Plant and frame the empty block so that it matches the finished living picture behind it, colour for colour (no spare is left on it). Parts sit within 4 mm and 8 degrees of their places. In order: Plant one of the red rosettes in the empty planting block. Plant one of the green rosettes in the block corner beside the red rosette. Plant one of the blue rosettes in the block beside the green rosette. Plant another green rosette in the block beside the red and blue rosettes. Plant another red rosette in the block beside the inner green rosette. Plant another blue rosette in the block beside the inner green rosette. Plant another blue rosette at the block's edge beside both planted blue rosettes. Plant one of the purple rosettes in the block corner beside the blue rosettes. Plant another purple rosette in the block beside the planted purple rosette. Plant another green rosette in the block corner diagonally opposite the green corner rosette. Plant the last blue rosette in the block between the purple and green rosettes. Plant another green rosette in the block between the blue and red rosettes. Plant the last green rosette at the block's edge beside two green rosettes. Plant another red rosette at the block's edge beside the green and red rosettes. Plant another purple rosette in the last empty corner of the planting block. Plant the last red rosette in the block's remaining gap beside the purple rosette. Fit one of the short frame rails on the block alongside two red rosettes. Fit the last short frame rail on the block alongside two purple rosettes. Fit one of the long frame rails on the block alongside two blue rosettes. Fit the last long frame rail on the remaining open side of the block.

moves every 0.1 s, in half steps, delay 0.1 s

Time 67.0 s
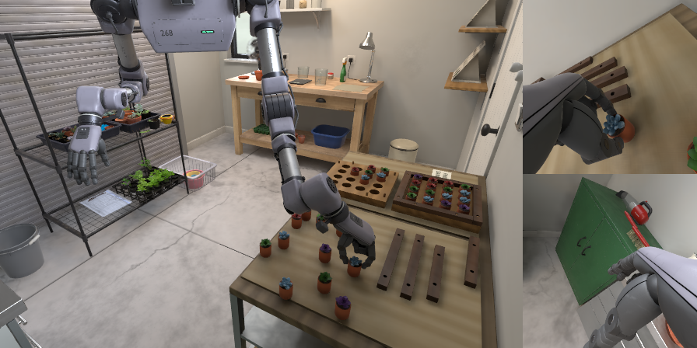C528 R376603454500600500506500400096t515488623i526605624m505606625r484606622l460602603e374558559 L559645399500600500402500520015t514475623i522432625m505457571r489460563l473462557e511565476

L500474500m500500497l500500498
L501450502m500500497r500500497l500500498
L505426511500498500500
L512414523500496500500m500500497r500499497l500499498
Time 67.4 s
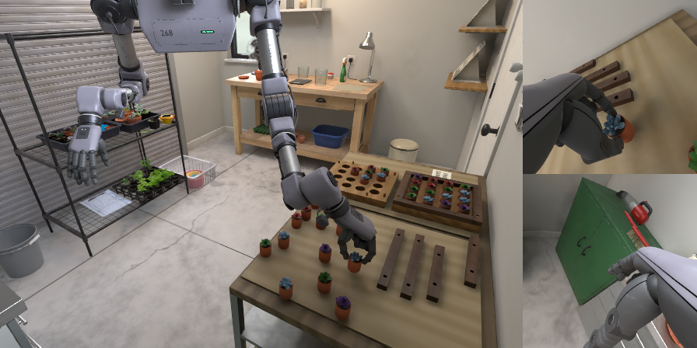C528 R375603454500600500506500400096t515488623i526605624m505606625r484606622l460602603e373558558 L559637400500600499402500520016t514475624i522432625m505457567r489460559l473462555e512568482

L526440552502492499500
L538472580502488499500
L546492596500486500500m500499498r500499499l500499498
L546502596500486500500
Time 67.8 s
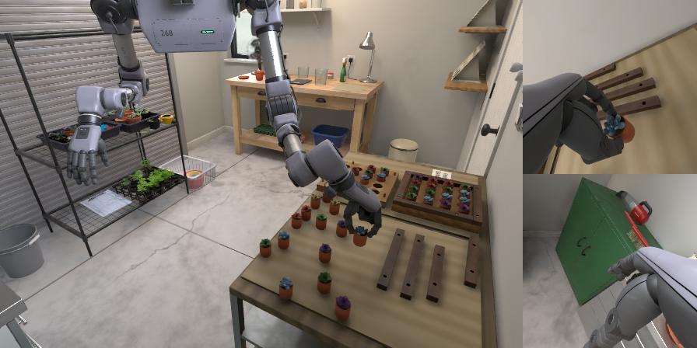C528 R375603454500600500506500400096t515488623i526605624m505606625r484606622l460602603e373558558 L565626413500600499401500513016t514475624i522432625m505457565r488459557l473461553e519572498

L545504594502486499500
L545504594503486501500m500499499r500499499l500499499
L546502596501486502500
L546502596500486500500
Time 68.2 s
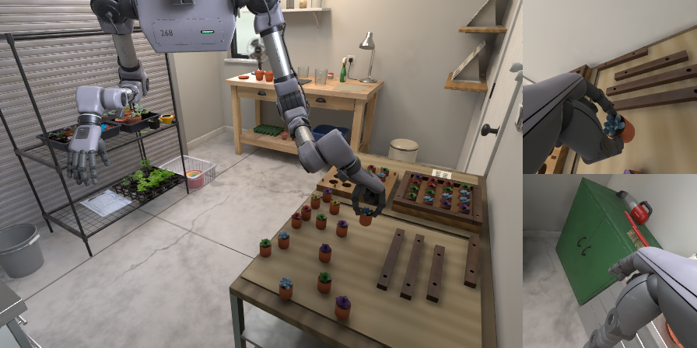C528 R375603454500600500506500400096t515488623i526605624m505606625r484606622l460602603e373558558 L575627434500600500400500502016t514475624i522432625m505455563r488458556l472460551e530570517

L546504596500486500500
L547504597500486500500
L548502595502486499500
L546502596502486499500
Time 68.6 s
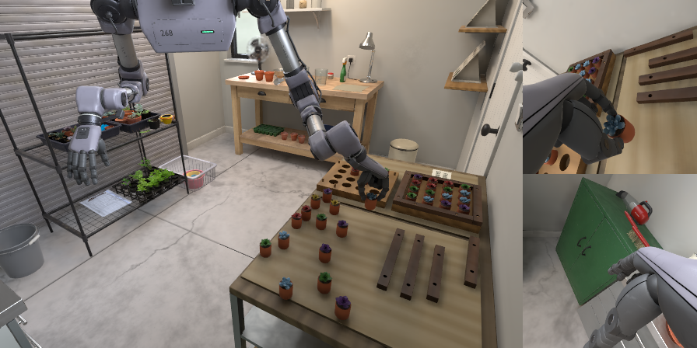C528 R376603454500600500506500400096t515488623i526605624m505606625r484606622l460602603e373558558 L585628456500600499400500491016t514475624i522432625m505455563r488457556l472460551e542562535

L545502594500486500500
L547502597500486500500
L545502594500486500500
L545504594501486502500
